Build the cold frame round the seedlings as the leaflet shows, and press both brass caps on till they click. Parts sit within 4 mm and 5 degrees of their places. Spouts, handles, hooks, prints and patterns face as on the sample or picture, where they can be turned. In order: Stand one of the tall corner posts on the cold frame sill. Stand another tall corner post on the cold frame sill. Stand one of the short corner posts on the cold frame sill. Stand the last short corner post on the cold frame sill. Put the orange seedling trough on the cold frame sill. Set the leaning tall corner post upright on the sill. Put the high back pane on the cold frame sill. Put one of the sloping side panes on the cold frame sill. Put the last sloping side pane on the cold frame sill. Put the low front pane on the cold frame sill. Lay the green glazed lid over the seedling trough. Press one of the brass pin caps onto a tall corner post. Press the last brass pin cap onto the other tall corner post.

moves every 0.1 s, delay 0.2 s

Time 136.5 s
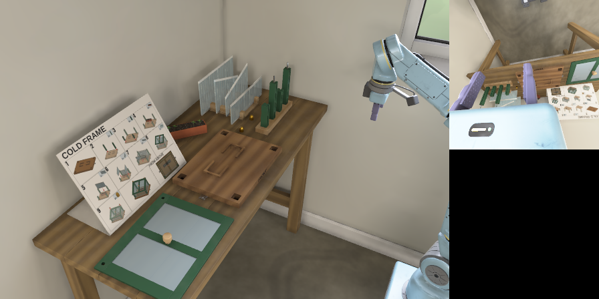C537 R606669513499600500451500413072e654653455

hold
R500499500
R500496500e500496500
R500492500e500491500
R500488500e500487500
R500484500e500483500
R500480500e500480500
R500476500e499479501
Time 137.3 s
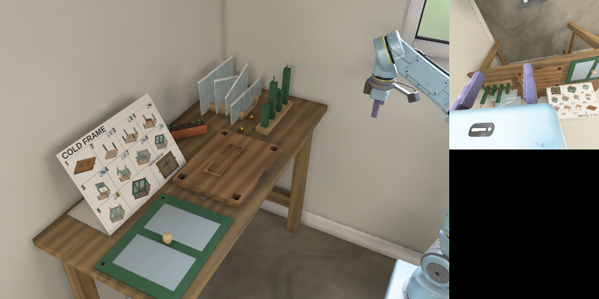C537 R606666513499600500451500413072e654650455

R500473500e498479502
R500475500e499479502
R500479500e500479500
R500480500e500479500
R500479500e500479500
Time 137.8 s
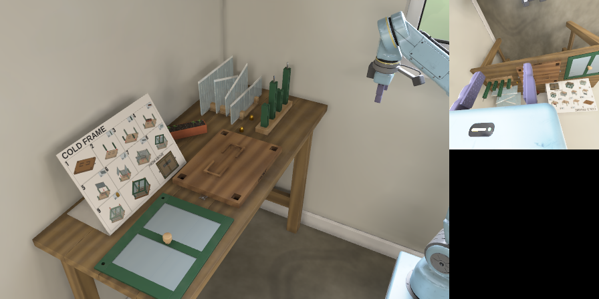C537 R606652513499600500451500413072e653637456

R500479500e500479500
R500479500e500479500
R500480500e500479500
R500481500e501480499
R500479500e500480500
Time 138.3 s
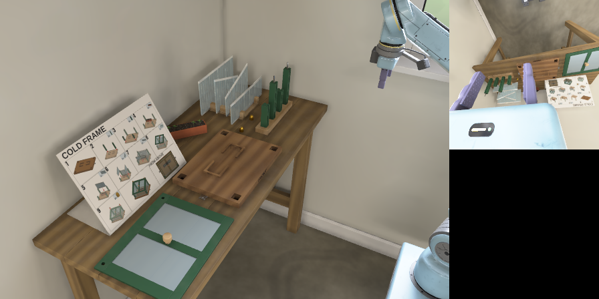C537 R606642513499600500451500413072e653627456

R500479500e500480500
R500481500e500480500
R500481500e501480499
R500479500e500480500
R500480500e500480500
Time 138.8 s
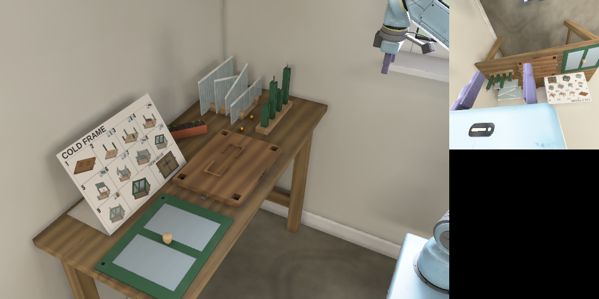C537 R606631513499600500451500413072e653616456

R500481500e500479500
R500480500e500479500
R500478500e500479500
R500478500e500479500
R500480500e500479500
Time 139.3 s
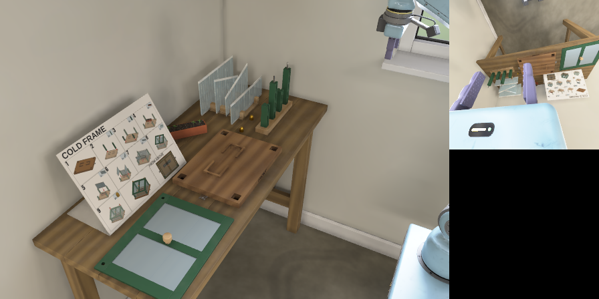C537 R606620513499600500451500413072e653605456

R500480500e500479500
R500479500e500479500
R500479500e500479500
R500479500e500479500
R500480500e500479500
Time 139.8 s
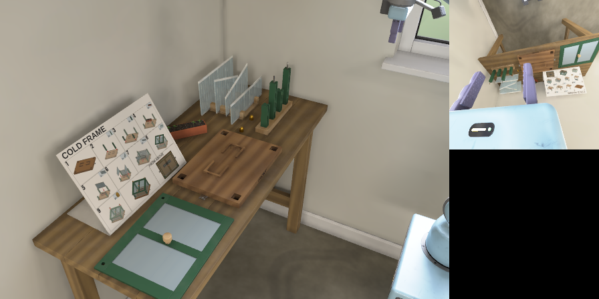C537 R606609513499600500451500413072e653594456

R500479500e500479500
R500481500e501479499
R500484500e502479498
R500488500e502482498
R500492500e501489499
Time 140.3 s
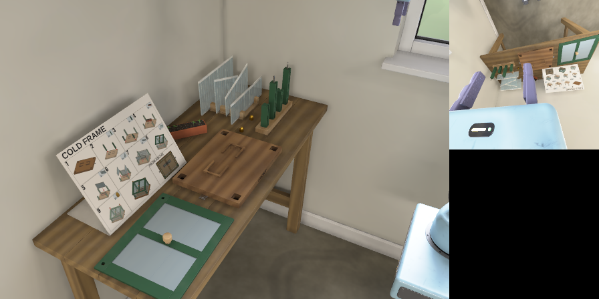C537 R606597513499600500451500413072e654580455

R500496500
hold
hold
hold
B502500499
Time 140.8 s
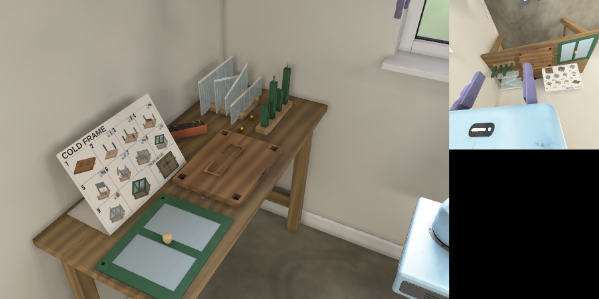C537 R606594513499600500451500413072e654578455

B510500494
B523500487
B537500480
B548501474
B556502469
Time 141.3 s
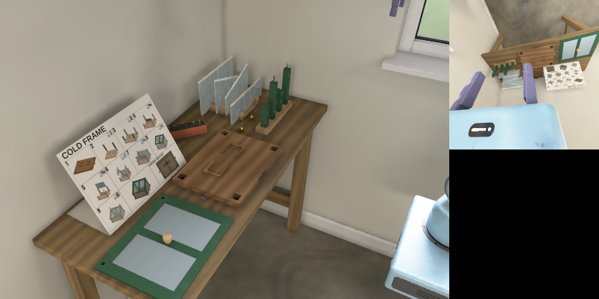C537 R603594517499600500449500414072e650578458

B559503467
B559505467
B556506468
B550506471
B530505476
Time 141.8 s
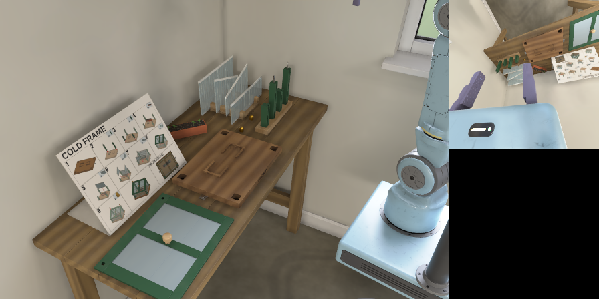C537 R585594539499600500439500420072e626578474

B508502483
B498499490
R503499500
hold
hold
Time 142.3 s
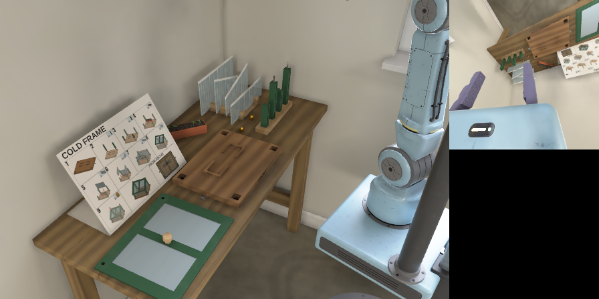C537 R582594548499600500434500425072e616578482

hold
hold
hold
hold
hold
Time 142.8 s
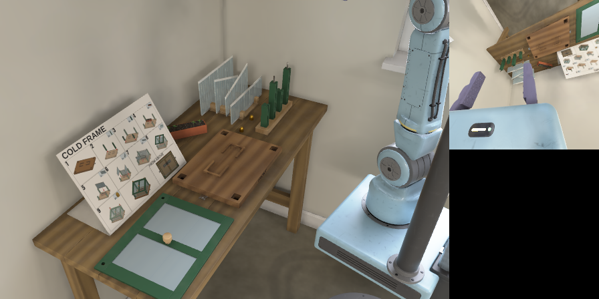C537 R582594548499600500434500425072e616578482

R496505502501498499500
R490511506502496499500
R481520511503492498500
R473529516504488497500
R466537519506485496500
R463541521507483495500
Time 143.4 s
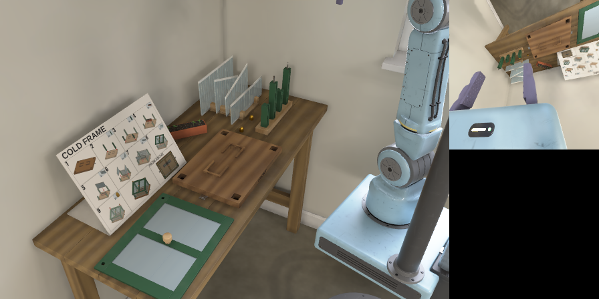C537 R576600552502600504441504419072e614578484

R461542522507483495500
R460542523508483496500
R460542523508482496500
R461542522508482496500
R460543523508483497500
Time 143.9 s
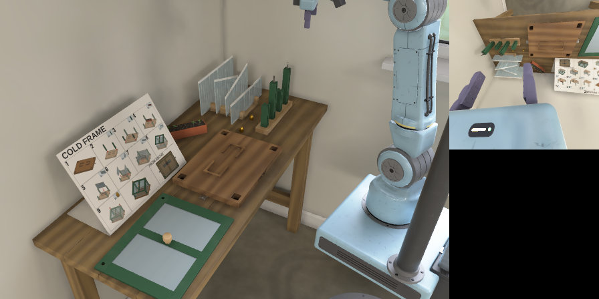C537 R558620562507599516466517407072e606580491

R460542523508483497500
R460542522508483498500
R459543522508483498500
R459542523508483498500
R459542523509482498500
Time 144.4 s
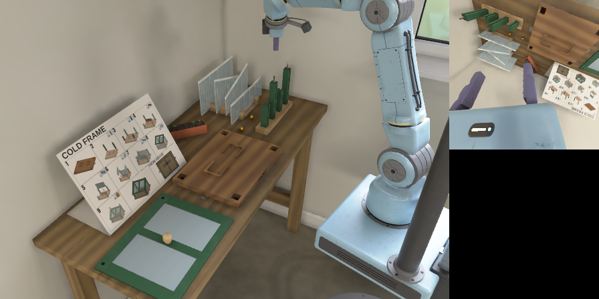C537 R536643574506595532498532405072e593585503

R458543523509482499500
R458542522508483500500
R458542523508483500500
R459542523509482500500
R458542523509482500500
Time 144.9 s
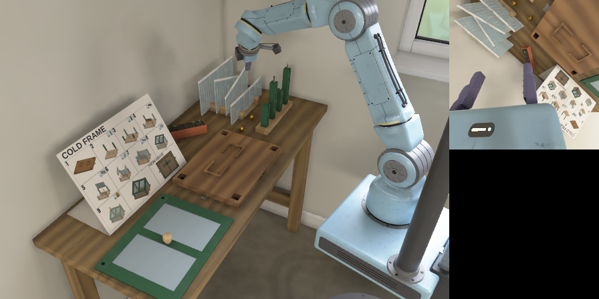C537 R514666586496589546529545415072e578596515

R459541523509483501500
R459541523509483501500
R458542522509482502500
R457542522509482502500
R457542522509483502500
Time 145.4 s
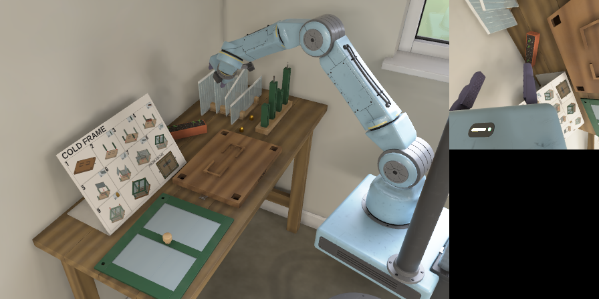C537 R492689598479581555553556437072e563613527

R458541522509483502500
R458542522508482503500
R460539521508483503500
R462537519508484503500
R467536516507486503500
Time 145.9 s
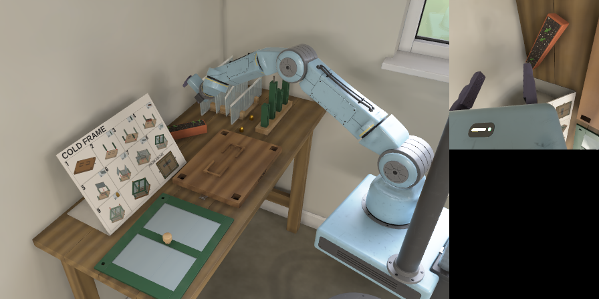C537 R469712609458571556567566466072e551640538

R475536515505489502500
R485531510504493502500
R494524506
R499513503
hold
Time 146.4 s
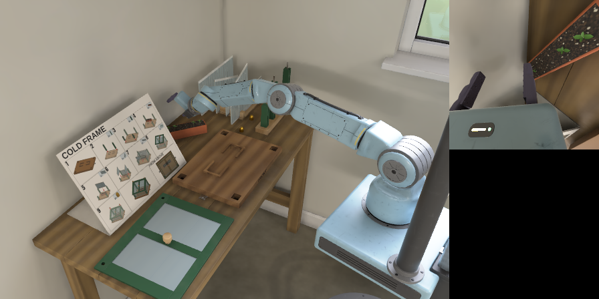C537 R454731617444564552569571488072e547674545

hold
hold
hold
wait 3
R500506500499500500500
R500511499498500499500
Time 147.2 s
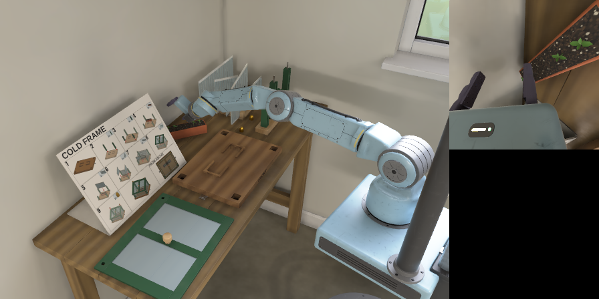C537 R454734617443563553569572489072e547678545

R501515499497501499500
R501515499497501499500
R500512499
R500507499499500500500
R500502497498500500500
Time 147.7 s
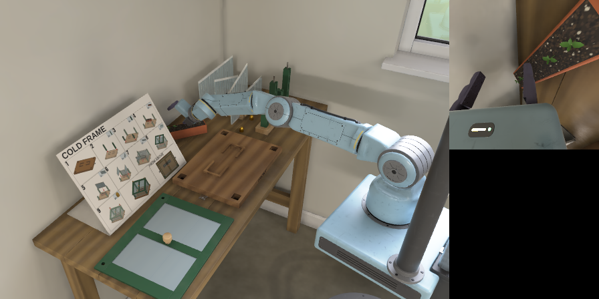C537 R454740617444566551570570485072e546684544

R501501495496500499500
R501501491494500497500
R502502488492500496500
R502502486490500496500
R502502486490500497500
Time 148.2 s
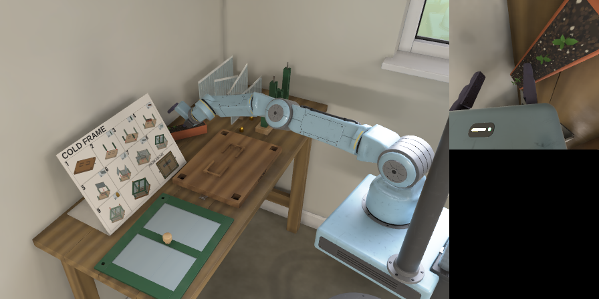C537 R455742614446571546571567480072e546685544

R502502486491500497500
R502502485491500496500
R502502483490500496500
R501502482490500496500
R502502482490500496500
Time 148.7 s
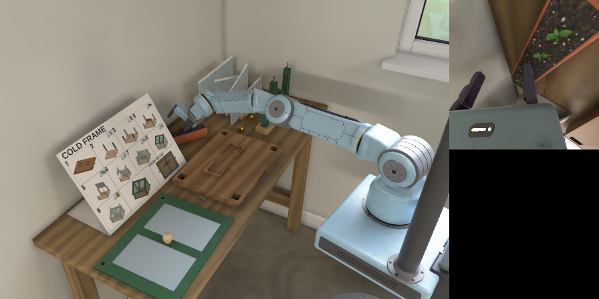C537 R456742606451581532575558469072e546682544

R501501483491500496500
R501501486493500497500
R500501490495500498500
hold
R500501498
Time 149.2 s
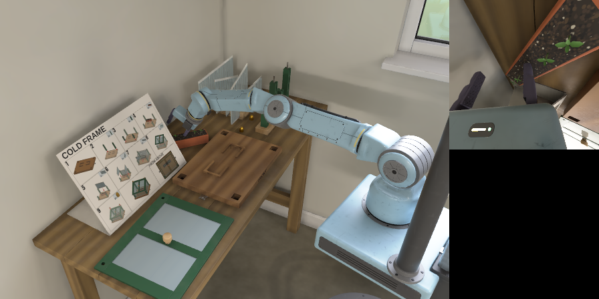C537 R456743598456588520579548461072e545682543

hold
hold
hold
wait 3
R500491502499500500500
R500480504
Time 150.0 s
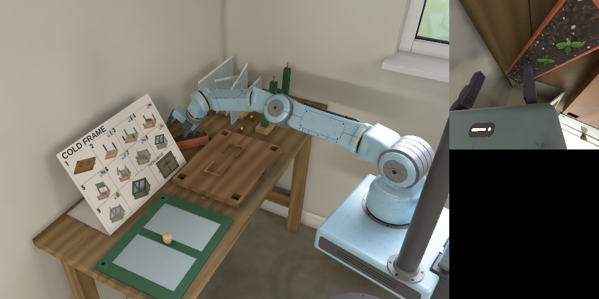C537 R456743597457588518579547460072e545681543

R503471510505499500500
R507468518512498499474
R512468530520497497500
R513471539526496496500
R513473542529496496500
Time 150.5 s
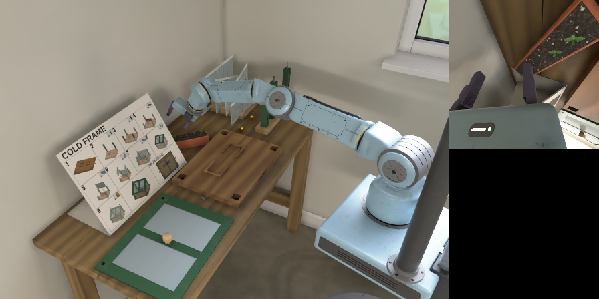C537 R458730603458587527580550467063e547669545

R514472543530496496500
R513471542530496496500e503485499
R513471542530496497500e500489497
R513473539527497498500
R511474535525497498500
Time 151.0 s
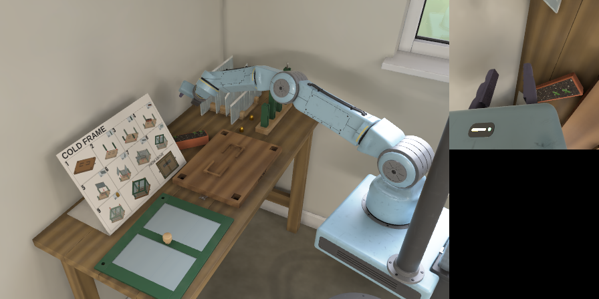C537 R465716623460567562586552498046e549660545

R510481532523497498500
R508491526519498498500
R505499520515498499500
R502506511508499500500
R501512504503500500500
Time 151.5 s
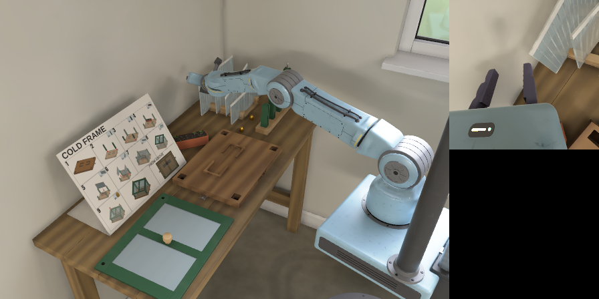C537 R471706641459537583587542525046e546662542

R500508501
hold
hold
hold
hold
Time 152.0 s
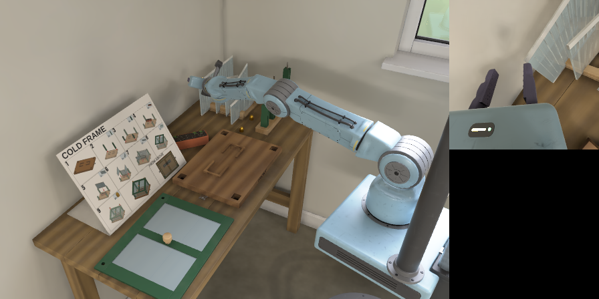C537 R472709644458530585587540529046e544668541

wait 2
R501503504
R502506509499501500500
R503508513
R504507513
R503505510
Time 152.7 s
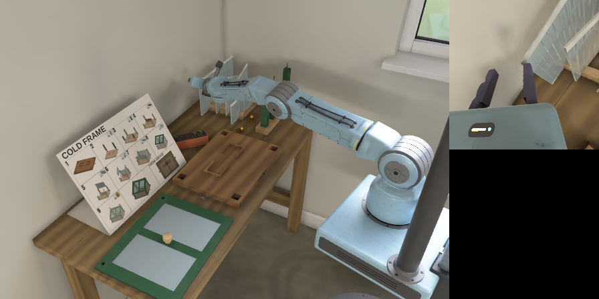C537 R472710646459531586587540528046e545671543

R501502506500500500500
hold
hold
hold
R500501500500500500460
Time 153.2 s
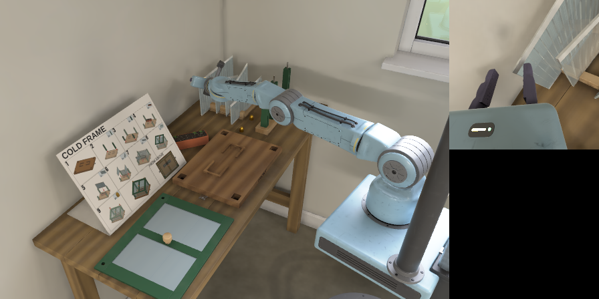C537 R474712650459531586587540527046e550681548

R500501500500500500460
R500500500500500500460
R500500500500500500465
hold
hold
hold
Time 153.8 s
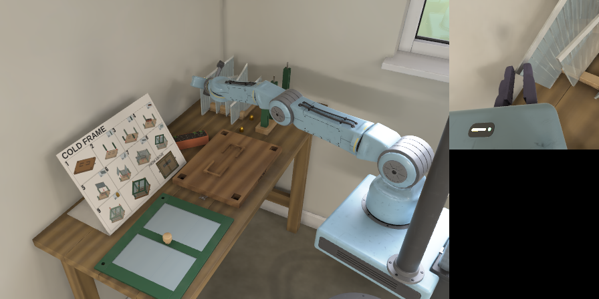C537 R474712650459531586587540527015e550681548

hold
R497501498
R495501493
R490501485
R486500478
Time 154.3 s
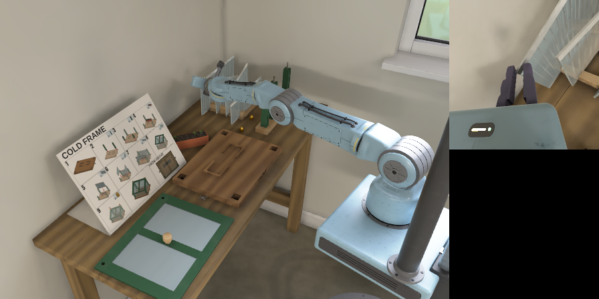C537 R474712649460531586588540526013e548678547

R484499474
R483498473
R485498477
R489500483
R493499490
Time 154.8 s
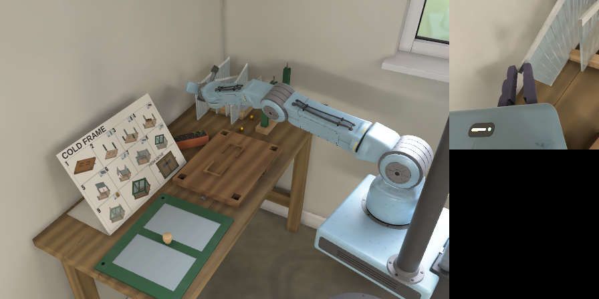C537 R466712637460532586588540527011e540669536

hold
hold
hold
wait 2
R498500501
R497500502
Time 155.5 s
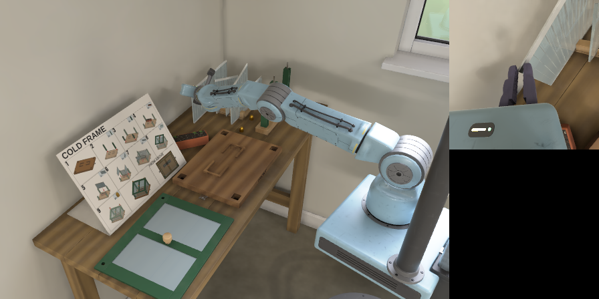C537 R464712633459532586588540527010e538668534

hold
hold
hold
R498500500500499500536
hold
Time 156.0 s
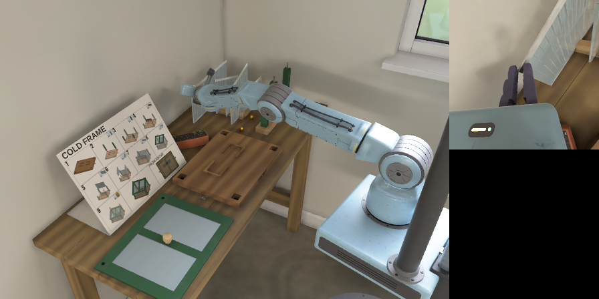C537 R464712634460532586588540526010e538668535

hold
hold
hold
hold
hold
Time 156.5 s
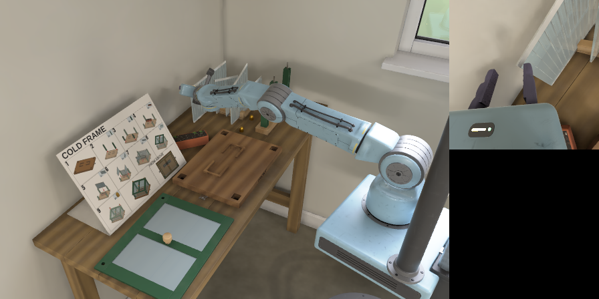C537 R464712634459532586588540527046e539669535

R498497495498502500500
R497494489495505500500
R498489482491508499500
R504488480487510498500
R525489490483509496500
R547493502481507495500
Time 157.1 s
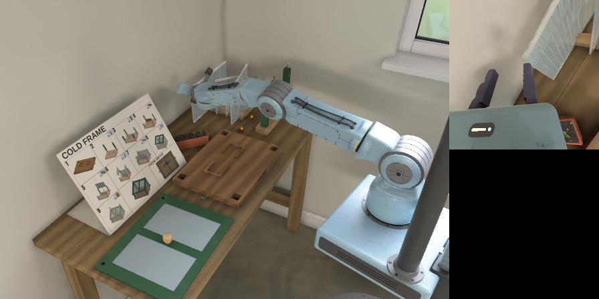C537 R463710629465538586589541518046e539664534

R560493508479507495500
R563493506478507495500
R564492507477507495500
R565492508477508496500
R564493508477508496500
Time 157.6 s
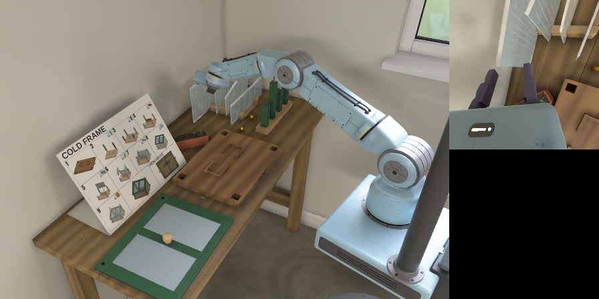C537 R489705629482571568593534489046e558638544

R564492507477507496500
R565492508477508497500
R566492508477508497500
R565491507477508497500
R563492507478508498500
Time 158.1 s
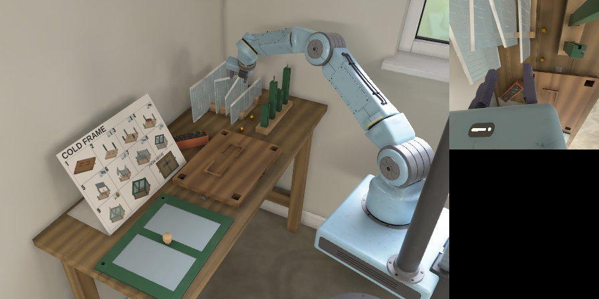C537 R520701632493592538592521467046e576632554

R555500506481507498500
R543509505484506498500
R525515503
R510516502497501499500
R502509500
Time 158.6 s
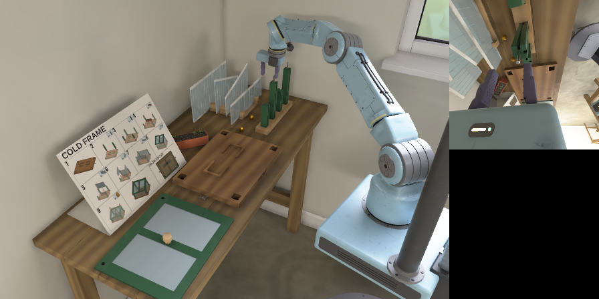C537 R549699634498600503588503452046e590637562

R500504501
hold
hold
hold
hold
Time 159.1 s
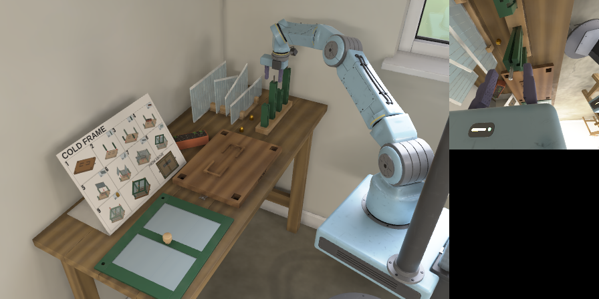C537 R551703635499600500587501451046e591640564

R501500499
hold
R501500499
hold
hold
hold
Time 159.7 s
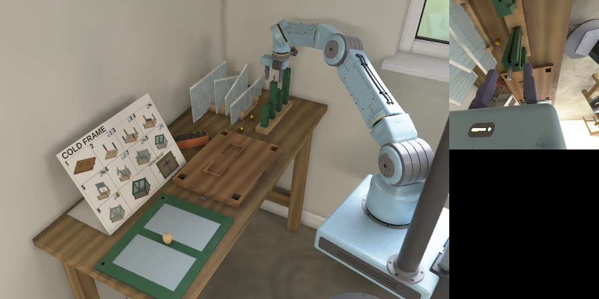C537 R552703634499600500587501451046e591639564

R500504501
R499508502
R497514502500501500500
R496517502
R497515502
R498511501
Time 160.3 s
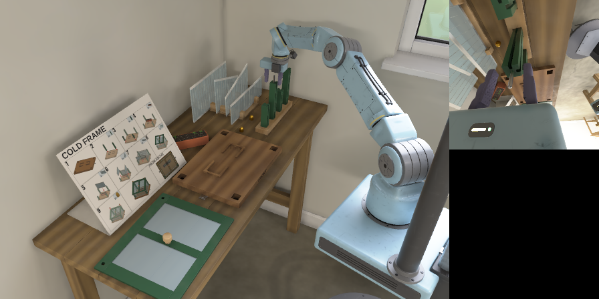C537 R551709635499600500587501450046e591643565

R499507500500500501500
R499503500500500501460
R500501501500500500460
R500501500500500500460
R500500500500500500468
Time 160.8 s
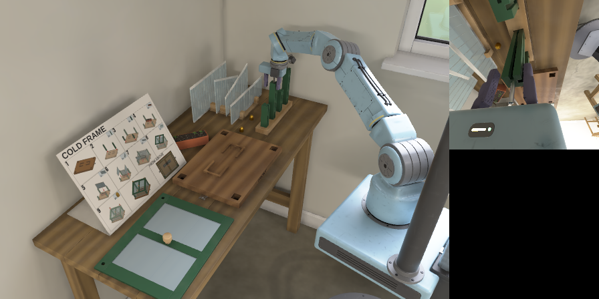C537 R550712636499600500587501450032e590645565

R500500500
hold
R500498500
R500489500
R500476500
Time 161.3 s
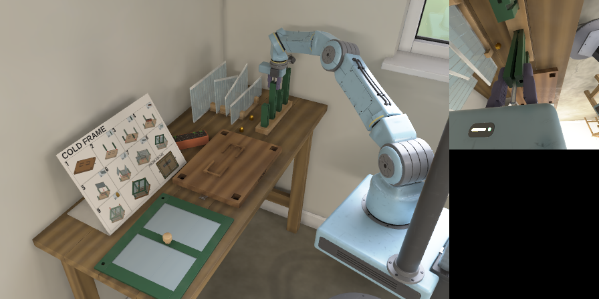C537 R550712636499600500587501450025e590645565

R501462499
R501453498
R501445496
R500443494500502500500
R492450491500509500500
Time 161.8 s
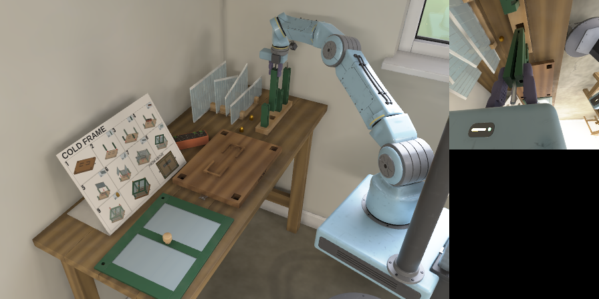C537 R550694635498600500587502450025e590639563

R482462487500516500500
R472485485500522499500
R467505483499527499500
R464517483499529500500
R464517482500529500500e485500493
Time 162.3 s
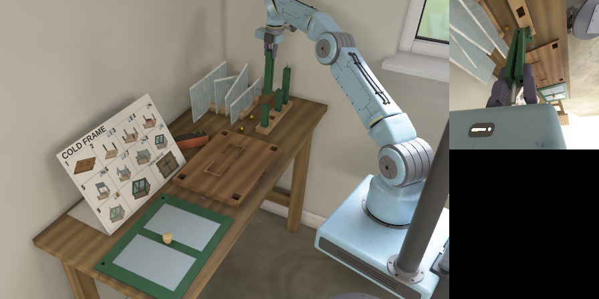C537 R541676629499600501570501429025e583635558

R465516482501528500500e485502493
R465517483500528500500
R464517481500529500500
R464516481500529500500
R465516481500529501500
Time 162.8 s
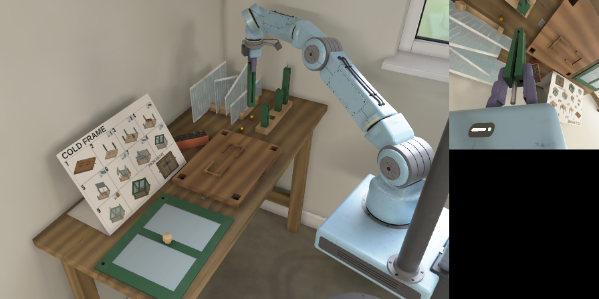C537 R522685619499600500524500403025e573637554

R465517481500530501500
R466516481500529500500
R467516481500527500500
R472520486500523500500
R478522491500518500500
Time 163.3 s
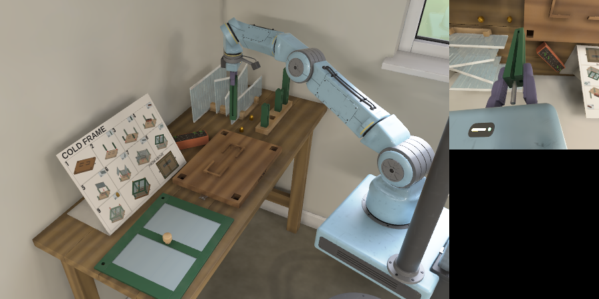C537 R501695608499600500466500406025e558646548

R486521496500510500500
R494516499
R499509501
R500506500
R500503500
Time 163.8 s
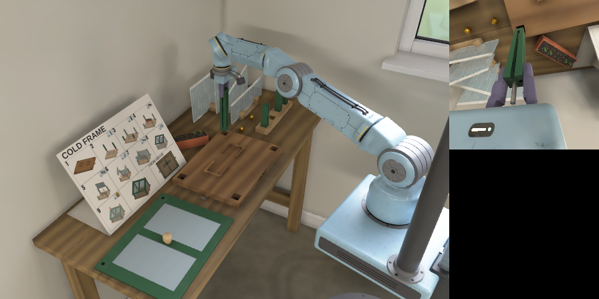C537 R495704606499600500451500413025e553656547

hold
hold
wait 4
R500501499
R500503499500501500500
R500504499
